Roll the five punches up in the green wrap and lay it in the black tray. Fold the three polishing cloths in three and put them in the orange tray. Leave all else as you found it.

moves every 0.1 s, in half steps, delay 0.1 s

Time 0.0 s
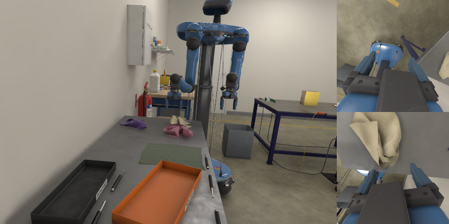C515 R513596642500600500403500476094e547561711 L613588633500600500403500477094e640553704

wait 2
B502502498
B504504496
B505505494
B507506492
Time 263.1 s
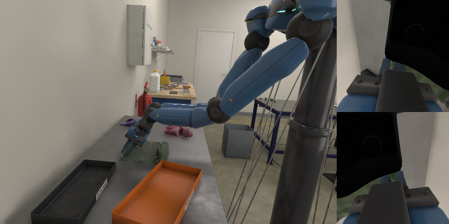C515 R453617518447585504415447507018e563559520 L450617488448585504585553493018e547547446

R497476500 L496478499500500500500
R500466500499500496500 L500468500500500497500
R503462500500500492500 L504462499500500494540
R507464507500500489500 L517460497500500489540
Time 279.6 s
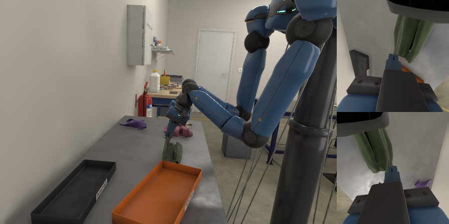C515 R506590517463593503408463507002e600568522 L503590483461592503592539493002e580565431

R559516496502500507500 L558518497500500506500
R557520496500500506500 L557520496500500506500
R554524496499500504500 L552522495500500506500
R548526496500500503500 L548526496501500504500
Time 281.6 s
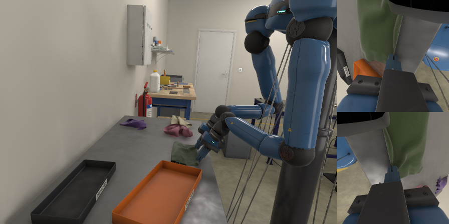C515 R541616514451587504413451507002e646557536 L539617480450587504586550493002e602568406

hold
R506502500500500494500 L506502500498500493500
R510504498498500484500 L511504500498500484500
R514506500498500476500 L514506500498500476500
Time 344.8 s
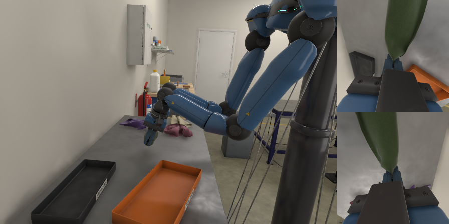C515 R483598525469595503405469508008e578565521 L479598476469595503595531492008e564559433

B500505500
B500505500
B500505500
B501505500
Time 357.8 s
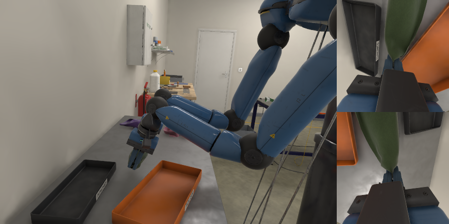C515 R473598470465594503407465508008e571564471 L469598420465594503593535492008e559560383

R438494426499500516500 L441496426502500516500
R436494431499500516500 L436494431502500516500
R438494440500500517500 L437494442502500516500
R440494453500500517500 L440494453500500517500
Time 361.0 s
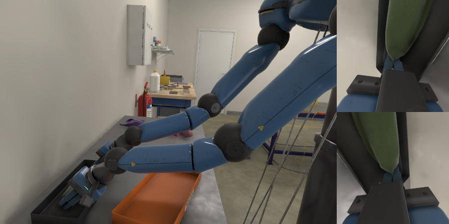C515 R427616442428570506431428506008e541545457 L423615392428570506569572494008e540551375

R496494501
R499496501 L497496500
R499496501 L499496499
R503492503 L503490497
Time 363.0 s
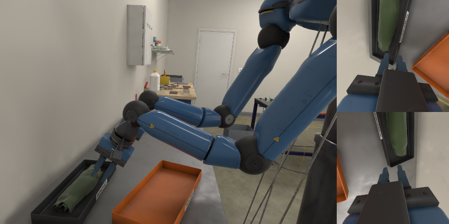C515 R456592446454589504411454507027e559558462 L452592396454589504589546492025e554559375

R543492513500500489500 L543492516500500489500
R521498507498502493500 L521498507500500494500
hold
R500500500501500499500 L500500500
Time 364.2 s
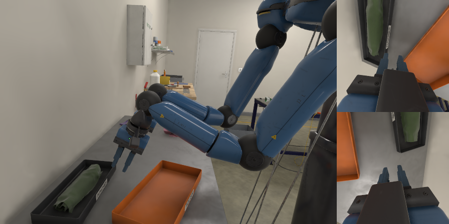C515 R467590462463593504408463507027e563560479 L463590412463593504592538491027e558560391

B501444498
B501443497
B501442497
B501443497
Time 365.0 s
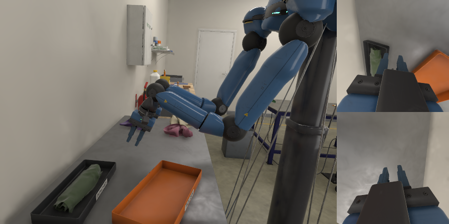C515 R470590510463593504408463509027e567560522 L465590461463593503592537490027e560560435

B500478499
B500488500
hold
hold
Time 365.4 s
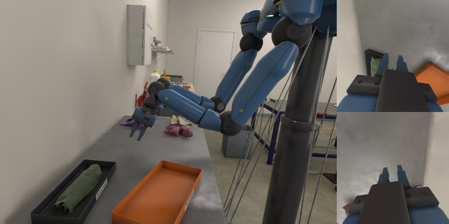C515 R471590521463593504408463509027e567560533 L466590472463593503592537490027e560560445

hold
hold
hold
hold
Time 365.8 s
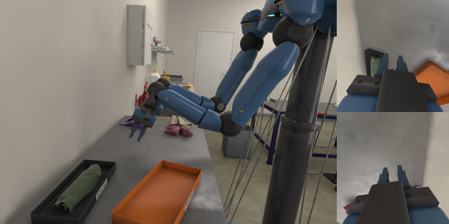C515 R471590520463593504408463509027e567560533 L466590470463593504592537490027e560560445

hold
hold
hold
R503500500500502500513
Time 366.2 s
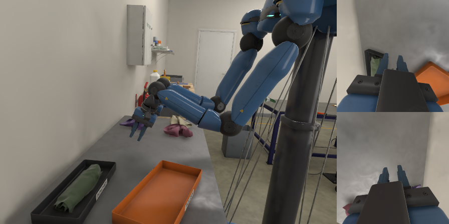C515 R471590520463593504408463509027e567560533 L466590471463593504592537490027e560560445

R506500503497504500500
R510498504497508500500
R513498507496510501500
R517498505494514500500
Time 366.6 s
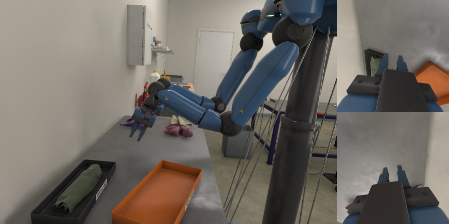C515 R472590521463593504408463513028e568560533 L466590471463593504592537490027e560560445

R521498507492518500500
R524498509492520500500
R527498512492522500500
R530498512489526500500
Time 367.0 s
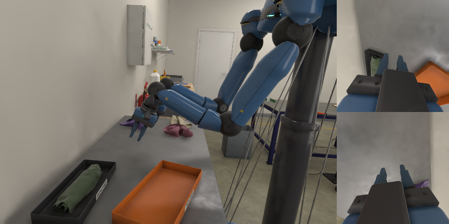C515 R477590523463593504411464529040e573563535 L466590471463593504592537490027e560560445

R531498514487528502500
R533498515487528502500
R534498513489530500500
R534498513489530500500
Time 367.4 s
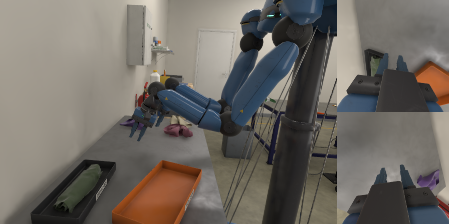C515 R484589526463593503420466550040e580565537 L466590471463593504592537490027e560560445

R536498515487532502500
R537498516486532500500
R537498516486532500500
R534498516487532502500
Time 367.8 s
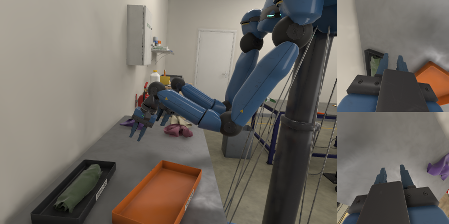C515 R491589528463593503433471568040e585566538 L466590471463593504592537490027e560560445

R534500516487532502500
R533500515489532500500
R533498515489530500500
R530498515489528500500
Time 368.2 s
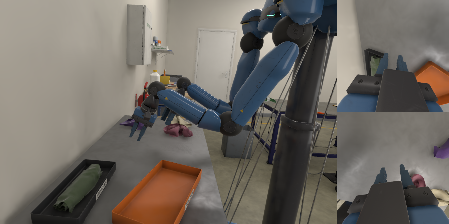C515 R499589532463593503452478585040e593568539 L466590471463593504592537490027e560560445

R527500515489528500500
R527502515490528499500
R527500515492526500500
R527502515490528499500
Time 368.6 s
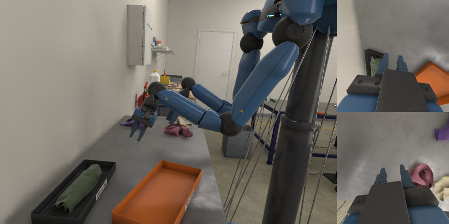C515 R505589535463593503472485595040e599568540 L466590471463593504592537490027e560560445

R527502518490530499500
R529504519490532499500
R530506518489534497500
R530506518489534497500
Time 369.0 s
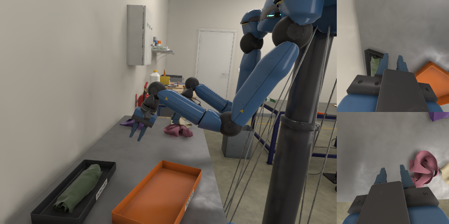C515 R511589539464593505495493600040e604569541 L466590471463593504592537490027e560560445

R530506521489534497500
R530506521489534497500
R531508519487534496500
R530508518487532496500
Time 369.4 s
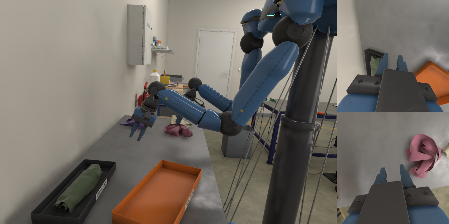C515 R518591543467594505521502598040e610568541 L466590471463593504592537490027e560560445

R529508519490532496500
R527506518490532496500
R526506516490530496500
R523506517491528497500
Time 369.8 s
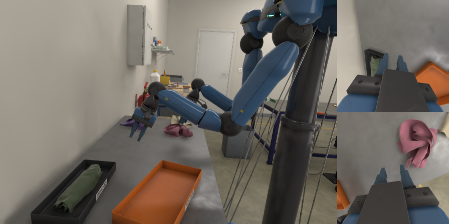C515 R524592547471596504544509589040e614568540 L466590471463593504592537490027e560560445

R522506515491526497500
R520506514493522496500
R517506511494518497500
R514504508494516497500
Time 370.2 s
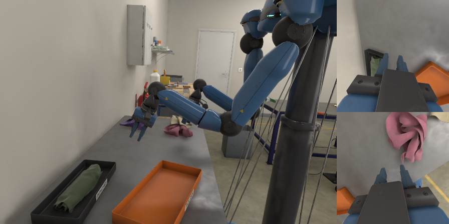C515 R529594551475597503562514577040e618568539 L466590471463593504592537490027e560560445

R511502508496514499500
R509502505497510500500
R506502503499506499500
hold
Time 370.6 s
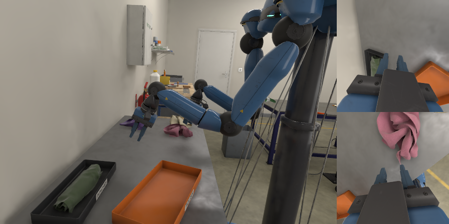C515 R532595552475597502569516571040e619567538 L466590471463593504592537490027e560560445

hold
R503504500506500503484
R507508501513500507500
R511512500523500511500
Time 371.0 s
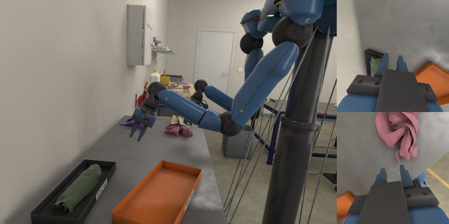C515 R532595552475597505570514570040e622567539 L466590471463593504592537490027e560560445

R514516500530498515500
R517520500534498516500
R517522500534500516500
R513522501526500514500
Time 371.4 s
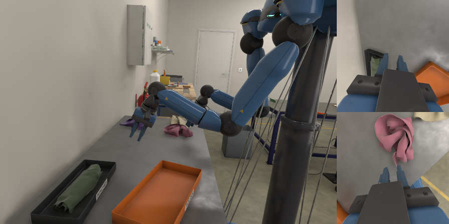C515 R535599552466591524568506573024e632564542 L466590471463593504592537490027e560560445

R507524501516500510500
R500528503509500505500
R494530506
R489530512
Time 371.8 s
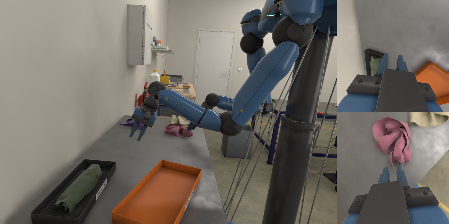C515 R536604553460584537568501573024e638562548 L466590471463593504592537490027e560560445

R485532513
R483530514
R485528516
R488520513
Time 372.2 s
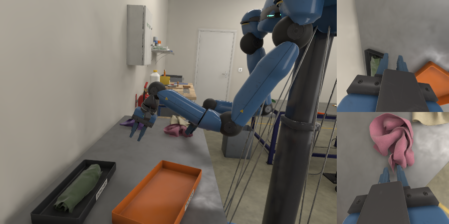C515 R533611556460584537568501573024e636563545 L466590471463593504592538490027e560560445

R490512507
R494506503
R500502500
hold
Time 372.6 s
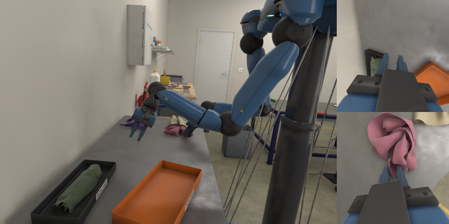C515 R531615558460584537568501573024e634564544 L466590471463593504592537490027e560560445

hold
hold
R500500500501500499476
hold
hold
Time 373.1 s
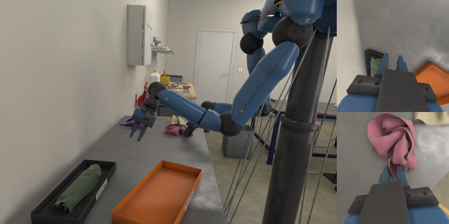C515 R531615558460584537568500573024e634564544 L466590471463593504592537490027e560560445

hold
hold
hold
hold
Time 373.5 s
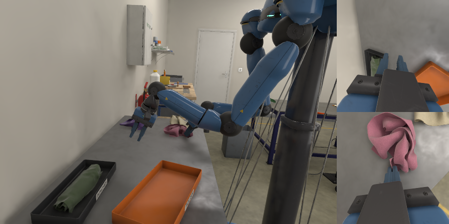C515 R531615557460584537568500573002e634564544 L466590471463593504592537490027e560560445

hold
R499488499499494499500
R493476496500490497500
R489460495501484496500
R483448492501476493500
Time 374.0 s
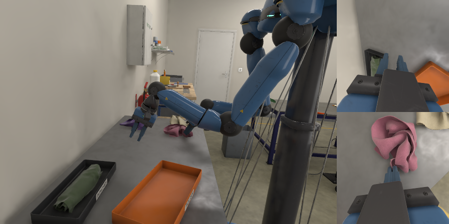C515 R530610557459585534562499578002e634564543 L466590471463593504592537490027e560560445

R479438491503472491500
R477432489505470491500
R476434488507470493500
R474438489507470496500
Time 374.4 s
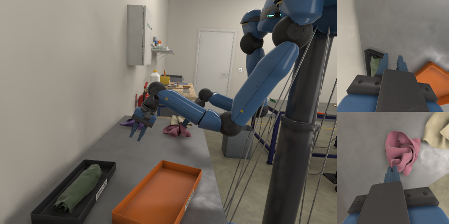C515 R526597555458586528546493589002e629565542 L466590471463593504592537490027e560560445

R474442489508472497500
R473446488510472501500
R469450486511472503500
R467450488513472501500
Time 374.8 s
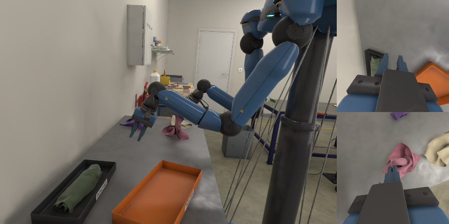C515 R520585552453585524526487596002e622567542 L466590471463593504592537490027e560560445

R466450487514470500500
R464450485513470501500
R462452485514470503500
R462452485517468502500
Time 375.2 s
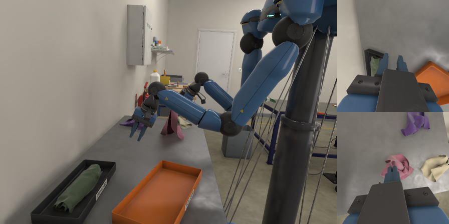C515 R512574549447582522504477597002e612568541 L466590471463593504592537490027e560560445

R462452485517468502500
R462452485516470501500
R463454484516470501500
R463456487516472501500
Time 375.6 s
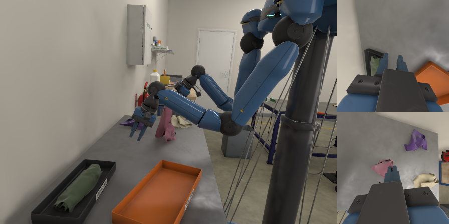C515 R503563546441579518482465592002e600568540 L466590471463593504592538490027e560560445

R464458488516472501500
R467458488517474502500
R469460489517474502500
R467460491517474502500
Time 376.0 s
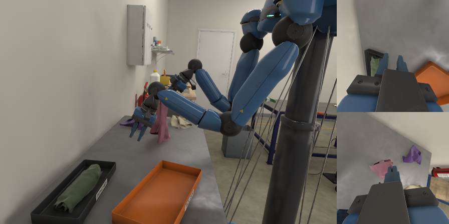C515 R495553543436576515462452579002e587567539 L466590471463593504592537490027e560560445

R466458489518474501500
R464456488518474501500
R463456489520472502500
R463456489521472501500
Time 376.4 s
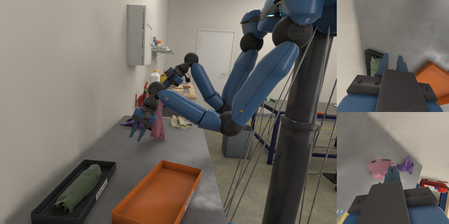C515 R488545541433574513450443565002e578564538 L466590471463593504592538490027e560560445

R463456489523472502500
R463456489521472504500
R464458491520474502500
R467460491520474502500
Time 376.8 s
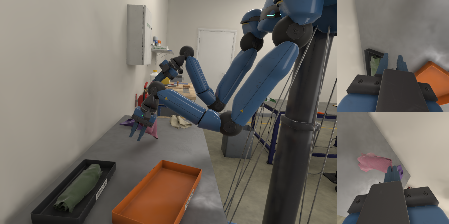C515 R479536539430571510439433543002e567560537 L466590471463593504592537490027e560560445

R469462492520476502500
R470464494520478502500
R473468493517480502500
R477472492514482503500
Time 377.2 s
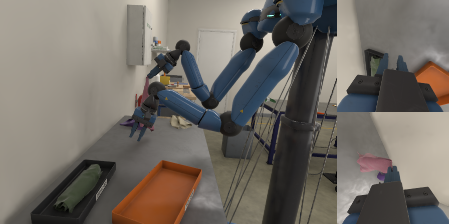C515 R472527537427568507434428519002e557554536 L466590471463593504592537490027e560560445

R481476493511486503500
R484480496510488501500
R489486497507492501500
R493492499504494501500
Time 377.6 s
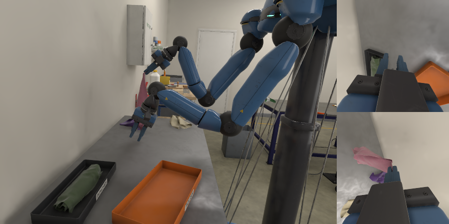C515 R468523536426567506433426508002e553552536 L466590471463593504592537490027e560560445

hold
hold
hold
hold
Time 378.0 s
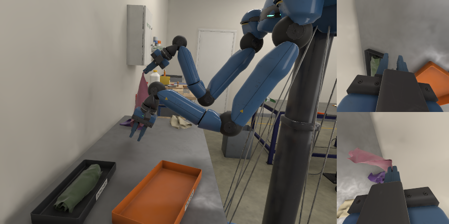C515 R468522536426567505433426506002e552552536 L466590471463593504592537490027e560560445

R501498499
hold
hold
hold
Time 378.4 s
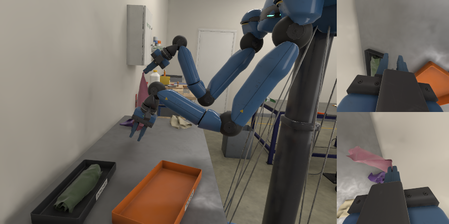C515 R468522536426567505433426506002e552552536 L466590471463593504592537490027e560560445

hold
hold
hold
hold
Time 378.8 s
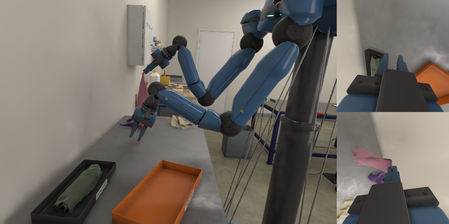C515 R468522536426567505433426506002e552551536 L466590471463593504592537490027e560560445

hold
hold
hold
hold
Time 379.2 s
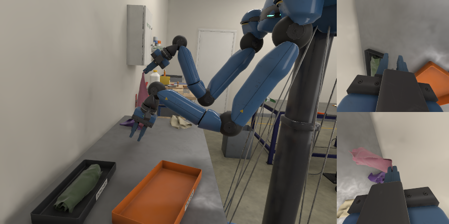C515 R468522536426567505433426506002e552551536 L466590471463593504592537490027e560560445

hold
hold
hold
hold
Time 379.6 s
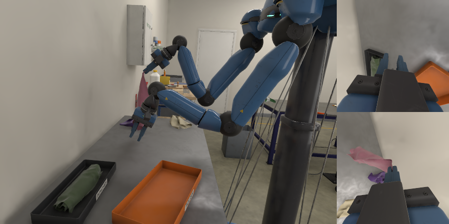C515 R468522536426567505433426506002e552551536 L466590471463593504592537490027e560560445

hold
hold
hold
hold
